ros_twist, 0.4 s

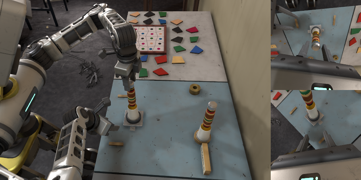R 345 52 116, 31 48 -82, 84 -54 0, 50. L 414 161 233, 0 0 -100, 28 96 0, 43. Base. Camera 535 -427 848, -12 66 -74, 99 11 -5

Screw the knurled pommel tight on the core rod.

right_twist: {linear: {x: 0.000, y: 0.000, z: 0.000}, angular: {x: 0.00, y: 0.00, z: 0.00}}
right_gripper: {position: 0.050}
left_twist: {linear: {x: 0.000, y: 0.001, z: 0.002}, angular: {x: -0.01, y: 0.02, z: 2.07}}
left_gripper: {position: 0.043}
cmd_vel: {linear: {x: 0.000, y: 0.000}, angular: {z: 0.000}}
